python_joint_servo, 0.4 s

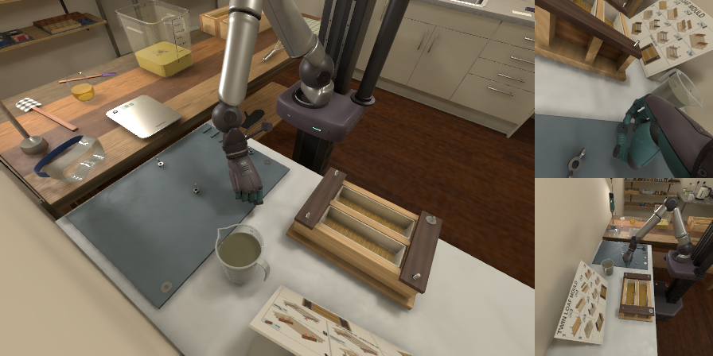R joints 35 40 38 110 27 26 -94, 499 71 23, 0 0 -100, 45 90 0, 8, tips 18 30 107, 18 62 108, 6 44 66, -10 40 59, -21 39 53. Torso joints 663. Base. Camera 848 344 625, -55 -35 -76, -59 81 5
arm.servo_j([0.617, 0.691, 0.661, 1.915, 0.465, 0.457, -1.634])
arm.gripper.move(0.008)
arm.move_thumb(0.018, 0.030, 0.107)
arm.move_index(0.018, 0.062, 0.108)
arm.move_middle(0.006, 0.044, 0.066)
arm.move_ring(-0.010, 0.040, 0.059)
arm.move_little(-0.021, 0.039, 0.053)
torso.move(0.663)
base.move(0.000, 0.000, 0.000)

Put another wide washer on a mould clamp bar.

arm.servo_j([0.618, 0.687, 0.661, 1.914, 0.464, 0.463, -1.632])
arm.gripper.move(0.000)
arm.move_thumb(0.018, 0.033, 0.105)
arm.move_index(0.019, 0.059, 0.106)
arm.move_middle(0.006, 0.045, 0.064)
arm.move_ring(-0.010, 0.041, 0.058)
arm.move_little(-0.021, 0.040, 0.052)
